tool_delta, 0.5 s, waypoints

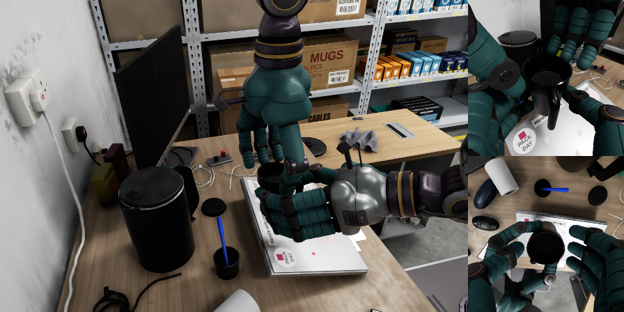R 70 411 562, 0 100 0, -31 0 95, 89, tips 0 -60 232, 37 57 234, 0 58 235, -37 57 234. L 80 482 556, -83 35 43, 46 0 89, 57, tips 0 45 231, 37 -40 234, 0 -41 234, -37 -38 234. Camera 682, -2 55 83, 100 4 0

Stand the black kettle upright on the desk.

R499500500500500500485t500508500i500491500m500491500r500491500 L500499499501499501485t500463487i500518495m500521494r500519494
